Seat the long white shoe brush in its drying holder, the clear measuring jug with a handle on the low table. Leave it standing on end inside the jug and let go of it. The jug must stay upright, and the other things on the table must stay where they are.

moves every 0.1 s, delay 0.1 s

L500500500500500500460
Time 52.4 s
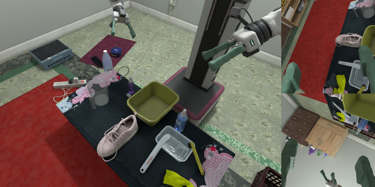C550 R479616449520542411588531535100e511550510 L551583354420559490516537591100e642555396

R499498500 L496501499500498503460
R497495501499499501500 L490502497501495507460
R495492502498497503500 L485504493501490512460
R494489502498496504500 L482505488501484515460
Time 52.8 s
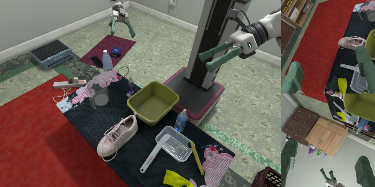C550 R478614449521541411587533536100e510549511 L547584352415551485505537593083e639557400

R493487502498495505500 L484508482501479516467
R492486502497495505500 L487509477500475515500
R492485502497495505500 L493510472500472511500
R492485502497495505500 L498509467501470508500
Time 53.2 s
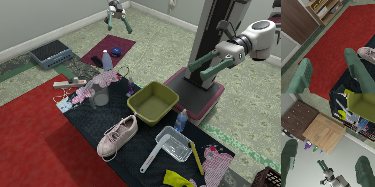C550 R474608450525540412581541541100e507547513 L541588343417533455466533588050e628561410

R493486502498496504500 L502509469503473505500
R494489501498497503500 L503508474504478502500
R496491501498497503500 L503504476503482501500e478499499
R496491501498497503500 L504502476503483500500e475498501
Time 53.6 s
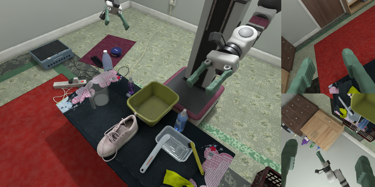C550 R472603451527538412577547544100e504544514 L542590331434532431437527573050e617561412

R496491502498497503500 L503504478506484498500e472497501
R495490502499497503500 L500505481509485498500
R494489502499497504500 L498504482511486497500
R494488502498497504500 L494503484515486496500
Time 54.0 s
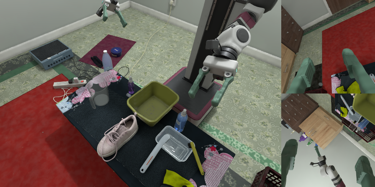C550 R470600452529538412573551546100e503543515 L543592323449540424424522561050e609560411

R493486502497496505500 L488502489520488495500
R492485502498496505500 L482500500523492494500
R492485502498496505500 L480498511524496493500
R492485502498495506500 L483495521524499492500
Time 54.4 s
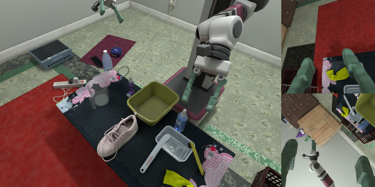C550 R466593453532538413565558549100e499539517 L536593321465569436417509555050e593554403

R492485502498495506500 L487492529524502491500
R492484503498496505500 L492490534524503489500
R493485503498496505500 L497488537523503488500
R493486502498497505500 L503486536520504488500
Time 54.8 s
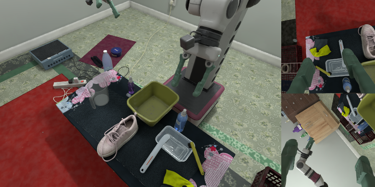C550 R463586454534538414556565551100e496536517 L531588335475590465420501560050e584549399

R494488501498497504500 L506486533517504489500
R496490501498497503500 L507488526514503491500
R498493501499498502500 L507491518510502493500
R499497501 L505495508
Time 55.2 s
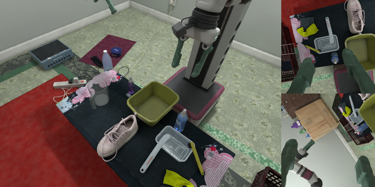C550 R461582454536538415551569552100e494533518 L534583347486598486423499564050e580546398

L502499502501500498500
hold
hold
hold
hold
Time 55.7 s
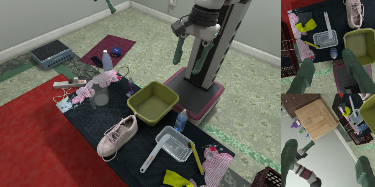C550 R460582454536538415551569552100e494533518 L534583348488598487423499564050e580546398

R500501500 L501501499
R500504500e500504500 L501504500e500504499
R500507500e501508501 L500508500e500508499
R500511500e501512502 L500511500e500512499
R500514500e500515501 L500514500e500515499
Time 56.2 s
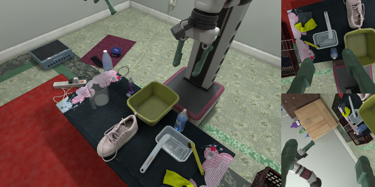C550 R460585454536538415551569552100e494536518 L534586348488598487423499564050e580549398

R500518500e500518501 L500518500e500518499
R500521500e500521500 L500521500e500520499
R500524499e500523498 L500524500e501522500
R500527500e500524496 L500527500e501522500
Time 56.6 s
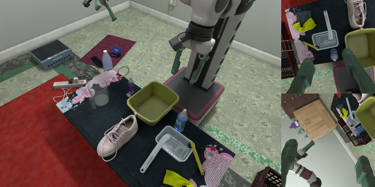C550 R460594454536538415551569552100e494545517 L534595348488598487423499564050e580558398

R500525500e500523497 L500525500e501522500
R500521500e500521500 L500521500e500521500
R500521500e500521500 L500521500e500521500
R500522500e500521500 L501521500e500521500
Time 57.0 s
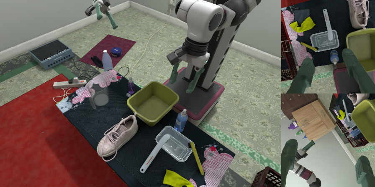C550 R460605454536538415551569552100e494555516 L534606348488598487423500564050e580567398

R500522499e500521500 L501521500e501521500
R500520500e501520501 L500520500e500520499
R500520500e500520501 L500521500e500520499
R500519500e500520502 L500520500e500520499
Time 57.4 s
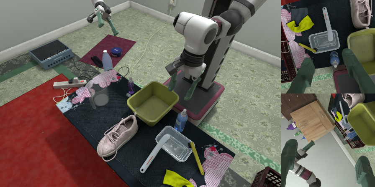C550 R460614454536538415551569552100e494564516 L534615348488598487423500564050e580576398

R500520500e500521501 L500520500e500521500
R500520500e501521501 L500520500e500521499
R500522500e500521500 L500521500e500521500
R500521500e500521501 L500520500e500521500
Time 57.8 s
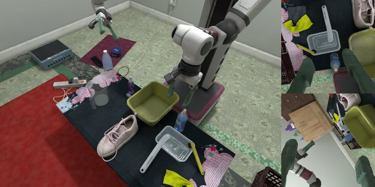C550 R460623454536538415551569552100e494574516 L534624348488598487423499564050e580586398

R501521500e501521501 L500521500e500521500
R500520500e501520501 L500520500e500520500
R500521500e500520500 L500521500e500520500
R500520500e500520500 L500520500e500521500
